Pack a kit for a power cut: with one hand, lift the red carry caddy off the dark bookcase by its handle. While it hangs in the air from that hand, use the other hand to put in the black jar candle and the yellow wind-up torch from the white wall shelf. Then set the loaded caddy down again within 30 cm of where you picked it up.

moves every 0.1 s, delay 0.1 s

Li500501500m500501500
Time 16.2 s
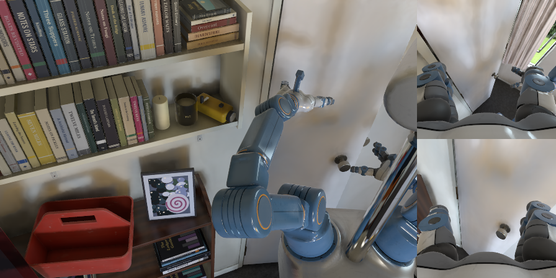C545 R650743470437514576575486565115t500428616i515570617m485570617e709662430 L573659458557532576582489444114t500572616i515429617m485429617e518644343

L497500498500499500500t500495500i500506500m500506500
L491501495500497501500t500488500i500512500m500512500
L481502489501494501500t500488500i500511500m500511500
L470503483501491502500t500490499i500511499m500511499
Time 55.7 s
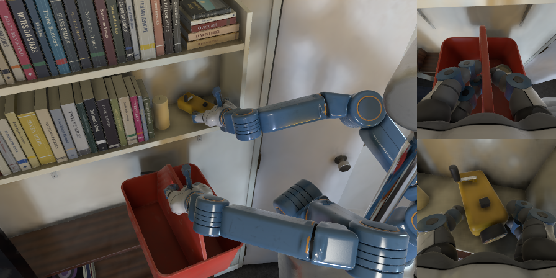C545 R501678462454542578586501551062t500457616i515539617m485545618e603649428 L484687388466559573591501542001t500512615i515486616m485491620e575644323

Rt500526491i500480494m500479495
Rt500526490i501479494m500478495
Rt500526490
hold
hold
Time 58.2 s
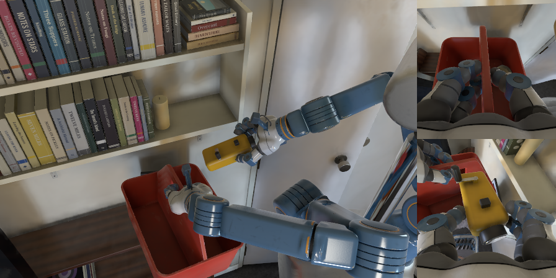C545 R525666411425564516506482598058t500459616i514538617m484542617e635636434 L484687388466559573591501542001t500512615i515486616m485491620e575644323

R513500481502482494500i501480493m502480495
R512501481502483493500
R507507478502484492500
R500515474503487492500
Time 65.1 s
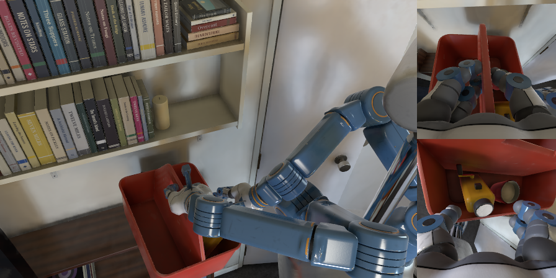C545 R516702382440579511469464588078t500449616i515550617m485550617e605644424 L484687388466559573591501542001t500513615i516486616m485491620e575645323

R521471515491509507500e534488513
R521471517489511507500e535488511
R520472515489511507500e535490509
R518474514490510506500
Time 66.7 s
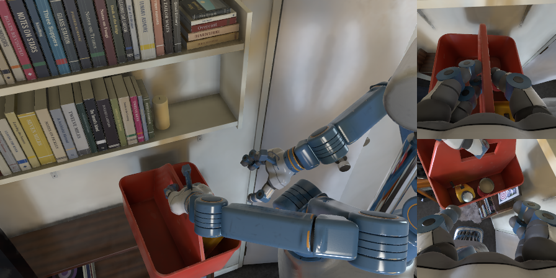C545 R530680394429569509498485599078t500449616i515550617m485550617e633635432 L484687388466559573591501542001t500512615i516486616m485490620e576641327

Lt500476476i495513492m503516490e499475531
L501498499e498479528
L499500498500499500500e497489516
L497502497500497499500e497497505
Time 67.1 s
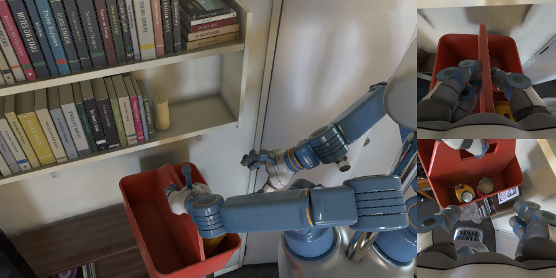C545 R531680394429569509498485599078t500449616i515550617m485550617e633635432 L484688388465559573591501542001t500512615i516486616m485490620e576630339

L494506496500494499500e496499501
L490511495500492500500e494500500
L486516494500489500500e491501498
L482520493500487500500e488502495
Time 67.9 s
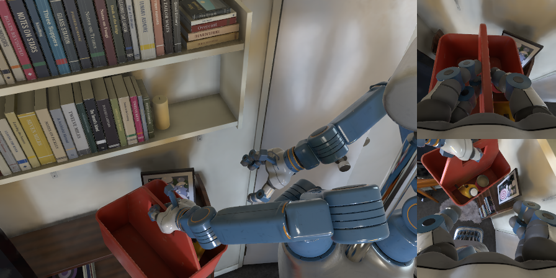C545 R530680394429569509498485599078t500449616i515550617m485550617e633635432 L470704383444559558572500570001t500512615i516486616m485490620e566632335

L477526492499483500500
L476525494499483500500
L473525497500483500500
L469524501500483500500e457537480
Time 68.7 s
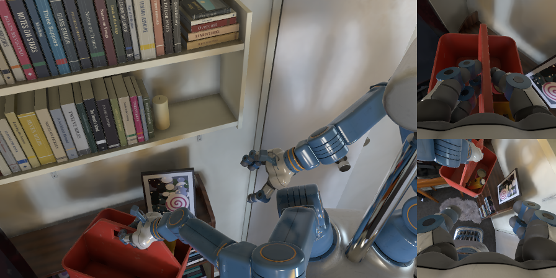C545 R530680394429569509498485599078t500449616i515550617m485550617e633635432 L443728383423559525531500595001t500512615i516486616m485490620e534658319

L464504521500492500500
L464502522500492500500
L466502522500492501500
L468501523500492501500e465514527
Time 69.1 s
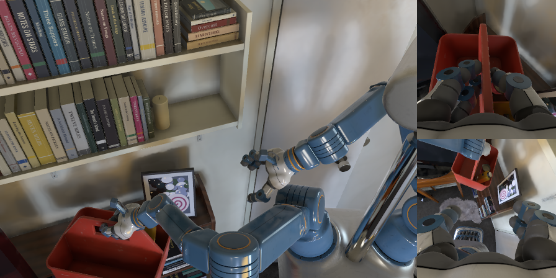C545 R530681394429569509498485599078t500449616i515550617m485550617e633635432 L426732392421559515519500598001t500512615i516486616m485490620e514664328

L469500523500492501500
L470500523500492501500e470522526
L472499523500492501500e472527525
L474499522500492501500e475528524
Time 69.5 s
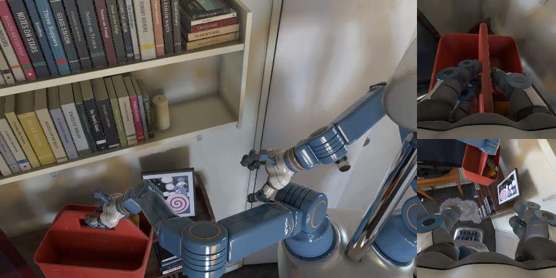C545 R530681394429569509498485599078t500449616i515550617m485550617e633635432 L412735401419559505506500600001t500512615i516486616m485490620e500672339

L478497519500493501500e479527522
L483497515501495501500e484525518
L489496510501496501500e491514512
L494496505e495503509
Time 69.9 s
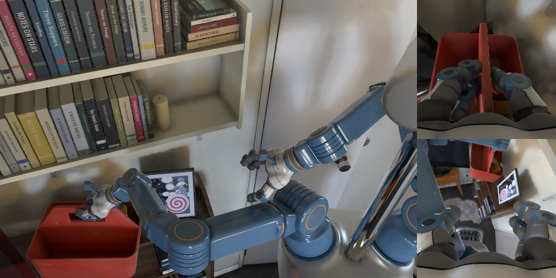C545 R530681394429569509498485599078t500449616i515550617m485550617e633635432 L403737408419559497496500600001t500512615i516486616m485490620e491685348

L499495502
L502495501500500500500
hold
hold
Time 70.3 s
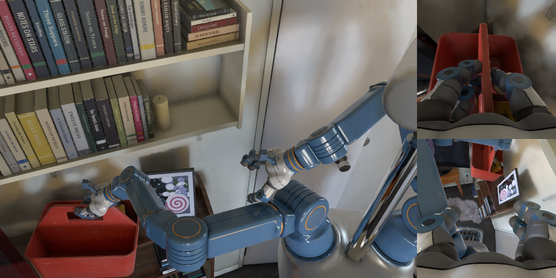C545 R530681394429569509498485599078t500449616i515550617m485550617e633635432 L402737409419558495495501600001t500512615i516486616m485490620e489686350

hold
hold
L502494499
L503494499
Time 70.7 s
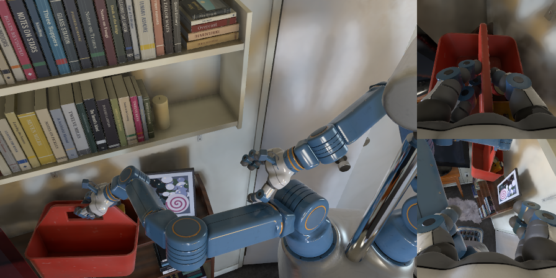C545 R530681394429569509498485599078t500449616i515550617m485550617e633635432 L402737409419558495495501600001t500512615i516486616m485490620e489686350

hold
hold
L500497502501499499500e497505504
L497498505501497499500e495511507
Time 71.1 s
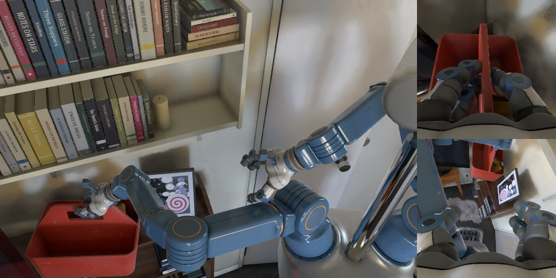C545 R530681394429569509498485599078t500449616i515550617m485550617e633635432 L402736409419558495495501600001t500512615i516486616m485490620e489686350

L493500509500494499500e491518515
L489501512500492499500e489521522
L488504514501492498500e489521526
L489505513501493498500e490516527
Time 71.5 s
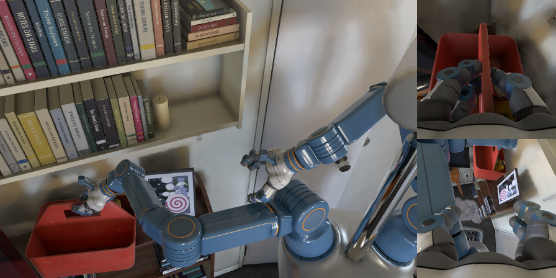C545 R530681394429569509498485599078t500449616i515550617m485550617e633635432 L397738413421560488485500599001t500512615i516486616m485490620e486693356

L494506508501495499500i494513493m504517490
L500506501502498500500
L503505495503500500500
L503501493504500501500m503519489e503497491
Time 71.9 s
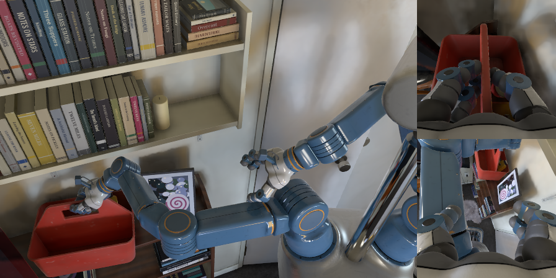C545 R530681394429569509498485599078t500449616i515550617m485550617e633635432 L394742416422561485479498598002t500512615i515485616m485490620e483699363

L502501493505500501500e503494490
L502501492505500501500e503491490
Re499500500 L502501492504500500500t501476477m504520487e503494490
Re500499500 L503501492504500500500e503497490
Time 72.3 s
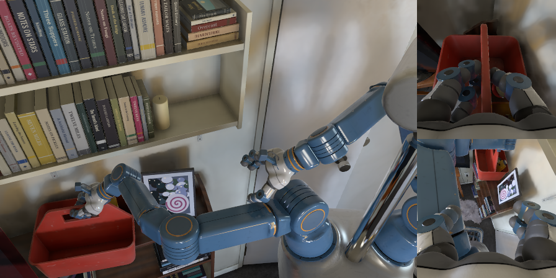C545 R530681394429569509498485599078t500449616i515550617m485550617e633635432 L395744413421561489479492598002t500512615i515485617m485489621e484697359

L503501492505500501500e504497489
L502502491505500501500
L502502493504500500500m504518489
L502503494503500500500e501498496
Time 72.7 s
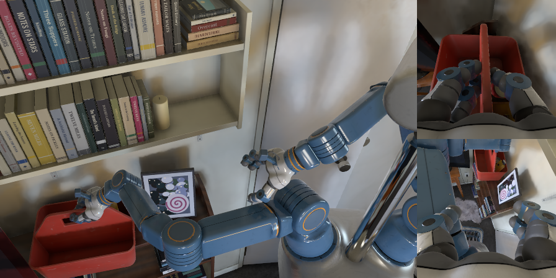C545 R531680394429569509498485599078t500449616i515550617m485550617e633635432 L395745410420560493480485597001t500512615i516486616m485490620e486697355

L501503496e501498497
Le500499499
hold
hold
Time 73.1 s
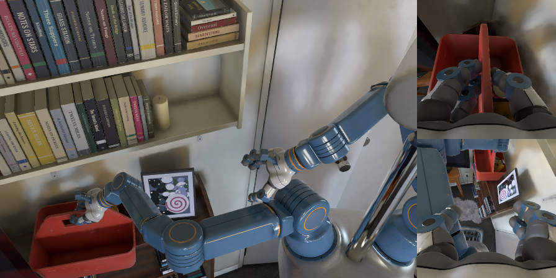C545 R531680394428569509498485599078t500449616i515550617m485550617e633635432 L395745409420560494480483597001t500512615i516486616m486490620e487696353

L499501499t500481484i498510495m502514492
L499499499t500493495i498504498m501505497
Lt500501500i499500500m500500499
Lt500501500i500499500m500496498
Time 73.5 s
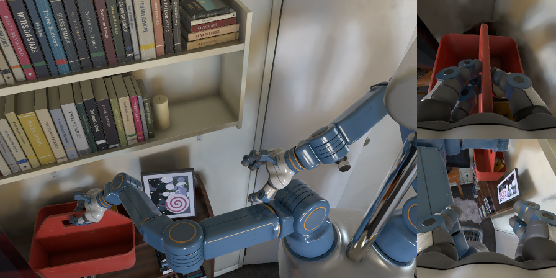C545 R531681394429569509498485599078t500449616i515550617m485550617e633635432 L395745408420560494480484597003t500513615i516486616m485489620e487695353

L500499501t500501500i500498500m500497497
Lt500502499i499498500m501496498
Lt500506499i499494500m501492498
L501499501t500512500i499487500m501485498
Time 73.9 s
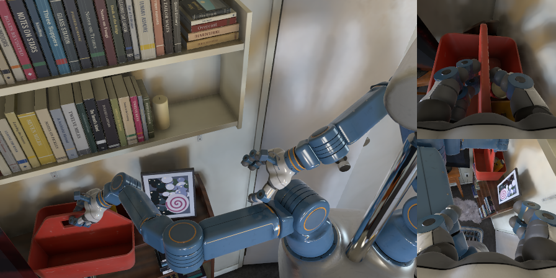C545 R531680394429569509498485599078t500449616i515550617m485550617e633635432 L395744408420560494480483597008t500515615i517483617m485485618e487695353

L503496501499500501500t500517501i498480500m500481498
L506491501497500504500m500480498
L508487501496500506500i500493501m500491501
L510485501495500506500i500500501m500498501
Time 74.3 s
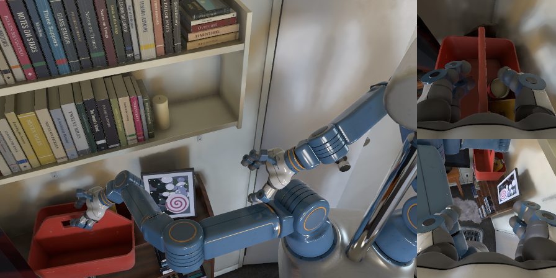C545 R531680394429569509498485599078t500449616i515550617m485550617e633635432 L397742409418557493481485597041t500530616i515466617m485468616e487694353

L513483500494500507500i500503500
L515482497494501507500m500502501
L520483486494502504500
L525484474494503501500i500501500
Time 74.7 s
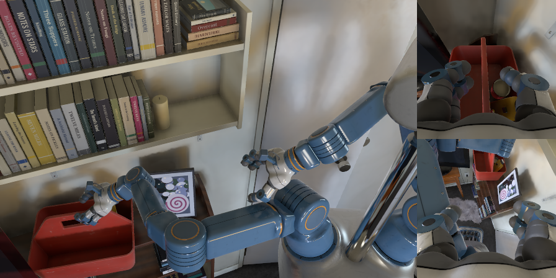C545 R531681394429569509498485599078t500449616i515550617m485550617e633635432 L403735408413548489483492598043t500533616i515468617m485468617e488689351

L529486465495503498500
L530487462497503496500
L532487462498502495500
L534486463499501494500
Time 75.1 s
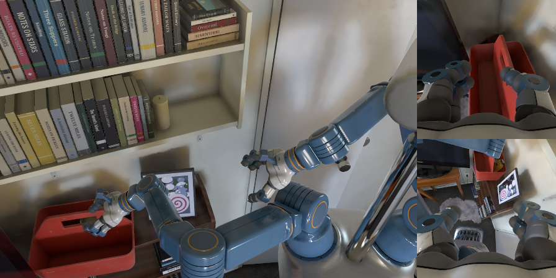C545 R531680394429569509498485599078t500449616i515550617m485550617e633635432 L416728393414550490487499599042t500533616i515468617m485468618e498679337

L534486466499501493500e538475472
L531487471500500494500
L522490479501500496500
L513494487501500497500
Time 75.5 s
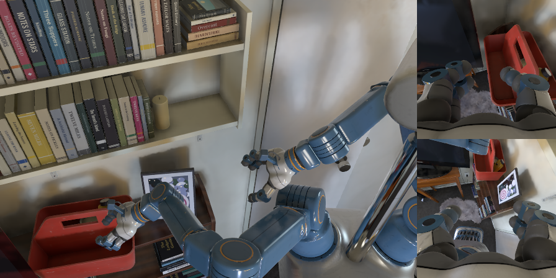C545 R531680394429569509498485599078t500449616i515550617m485550617e633635432 L430723380418557490488500599042t500533616i515468617m485468618e514668326

L505497494
hold
hold
hold
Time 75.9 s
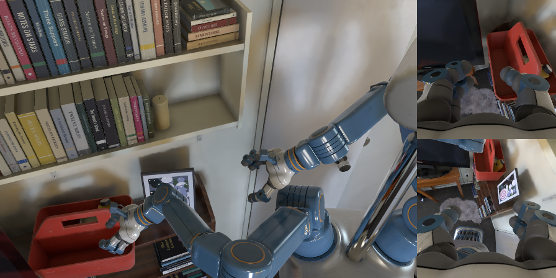C545 R531680394429569509498485599078t500449616i515550617m485550617e633635432 L432722377419559491488500599042t500533616i515468617m485468618e519665323

hold
hold
L499500500
L499501500
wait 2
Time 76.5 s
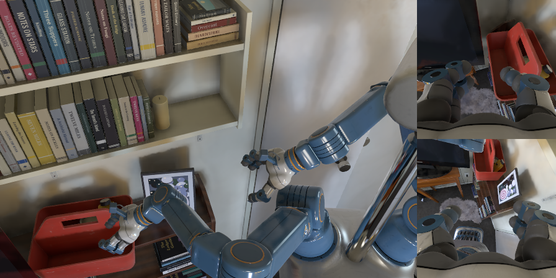C545 R531680394429569509498485599078t500449616i515550617m485550617e633635432 L432722377420559491488500599042t500533616i515468617m485468618e519665323

hold
hold
hold
hold
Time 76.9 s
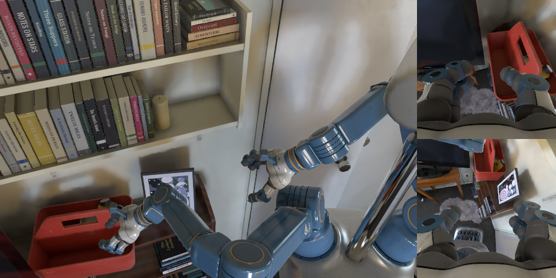C545 R531680394429569509498485599078t500449616i515550617m485550617e633635432 L432722377419559491488500599042t500533616i515468617m485468618e519665323

hold
hold
hold
hold
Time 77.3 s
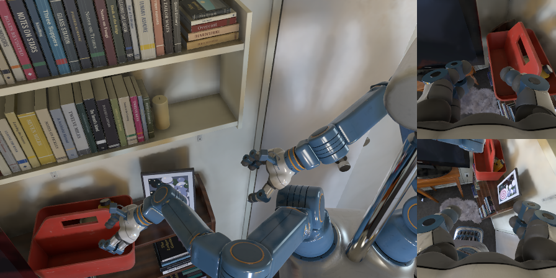C545 R531680394429569509498485599078t500449616i515550617m485550617e633635432 L432722377420559491488500599042t500533616i515468617m485468618e519665323

done
